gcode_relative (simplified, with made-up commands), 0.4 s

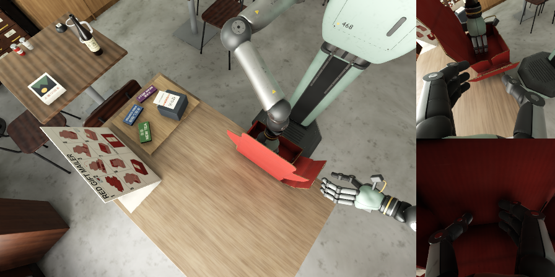R 543 -32 24, 26 9 -96, -2 100 9, 50, tips 0 -34 145, 23 32 146, 0 33 147, -23 33 147. L 522 222 162, -1 -85 -53, -89 25 -38, 60, tips 0 40 145, 23 -38 147, 0 -38 147, -23 -38 146. Base. Camera 865 -19 894, -24 -28 -93, -64 77 -6

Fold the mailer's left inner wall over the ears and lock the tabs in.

T1 G91 G1 X0.0 Y0.0 Z0.0 A0.0 B0.0 C0.0 S34.4
T1 M100 (index) 0.0 1.8 1.1
T2 G91 G1 X-22.1 Y-8.1 Z-9.9 A10.2 B-17.3 C-15.0 S60.1
T2 M100 (thumb) 0.0 4.8 0.9
T2 M100 (index) 0.0 -4.3 -0.4
T2 M100 (middle) 0.0 -4.2 -1.0
T2 M100 (ring) 0.0 -5.0 -0.1
